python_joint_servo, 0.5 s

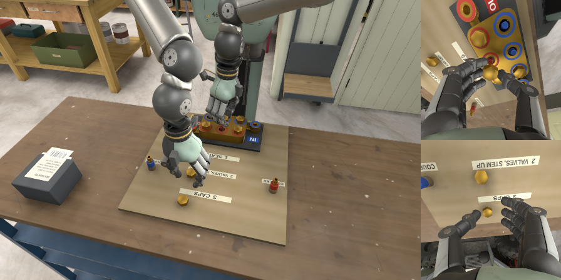R joints 107 -2 -128 60 -60 34 65, 650 -20 96, 1 5 -100, -1 100 5, 37, tips 0 -28 145, 23 27 146, 0 27 147, -23 26 147. L joints 111 17 -109 120 -68 8 163, 419 30 111, 5 -3 -100, -87 49 -5, 23, tips 0 20 145, 23 -15 145, 0 -21 147, -23 -16 145. Torso joints 743. Base. Camera 1013 140 618, -68 -18 -71, -24 97 -2
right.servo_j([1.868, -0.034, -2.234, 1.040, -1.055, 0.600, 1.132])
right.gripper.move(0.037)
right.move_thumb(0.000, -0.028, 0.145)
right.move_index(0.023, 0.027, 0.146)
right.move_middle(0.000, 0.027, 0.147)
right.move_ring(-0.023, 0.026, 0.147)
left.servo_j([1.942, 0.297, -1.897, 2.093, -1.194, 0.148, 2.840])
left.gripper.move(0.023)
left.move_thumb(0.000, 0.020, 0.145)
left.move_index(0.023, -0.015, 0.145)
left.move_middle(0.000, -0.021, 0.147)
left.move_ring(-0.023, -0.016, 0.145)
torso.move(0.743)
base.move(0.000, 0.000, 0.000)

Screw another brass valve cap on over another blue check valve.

right.servo_j([1.727, -0.113, -2.250, 0.735, -1.111, 0.618, 0.980])
right.gripper.move(0.038)
right.move_thumb(0.000, -0.029, 0.145)
right.move_ring(-0.023, 0.026, 0.146)
left.servo_j([1.906, 0.276, -1.918, 2.080, -1.175, 0.103, 2.842])
left.gripper.move(0.008)
left.move_thumb(0.000, 0.014, 0.142)
left.move_index(0.023, -0.014, 0.145)
left.move_middle(0.000, -0.011, 0.144)
torso.move(0.744)
